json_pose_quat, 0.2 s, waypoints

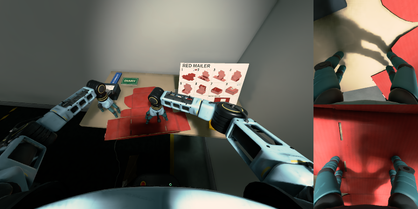R 480 3 14, 1 0 -100, -18 98 0, 112, tips 19 -66 131, 19 66 131, -19 66 131, -19 -66 131. L 534 318 19, 0 0 -100, -38 -92 0, 96, tips 18 55 132, 19 -57 131, -19 -57 131, -19 59 131. Base. Head 0 52. Camera 128 2 617, 61 0 -79, 0 -100 0
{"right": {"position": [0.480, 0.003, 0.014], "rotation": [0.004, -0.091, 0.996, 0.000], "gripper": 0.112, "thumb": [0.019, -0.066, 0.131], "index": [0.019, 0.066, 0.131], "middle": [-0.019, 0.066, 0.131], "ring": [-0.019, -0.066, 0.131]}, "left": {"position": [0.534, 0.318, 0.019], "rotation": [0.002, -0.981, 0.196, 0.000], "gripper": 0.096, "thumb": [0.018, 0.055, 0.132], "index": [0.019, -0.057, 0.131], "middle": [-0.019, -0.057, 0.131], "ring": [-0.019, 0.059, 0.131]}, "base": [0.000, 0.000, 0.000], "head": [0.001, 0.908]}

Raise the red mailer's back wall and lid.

{"right": {"position": [0.478, 0.004, 0.007], "rotation": [0.003, -0.093, 0.996, -0.001], "gripper": 0.101, "thumb": [0.019, -0.063, 0.133], "index": [0.019, 0.064, 0.131], "middle": [-0.019, 0.067, 0.131], "ring": [-0.019, -0.061, 0.132]}, "left": {"position": [0.536, 0.306, 0.043], "rotation": [0.001, -0.981, 0.196, -0.001], "gripper": 0.106, "thumb": [0.019, 0.064, 0.130], "index": [0.019, -0.058, 0.131], "middle": [-0.019, -0.058, 0.131], "ring": [-0.019, 0.058, 0.131]}}
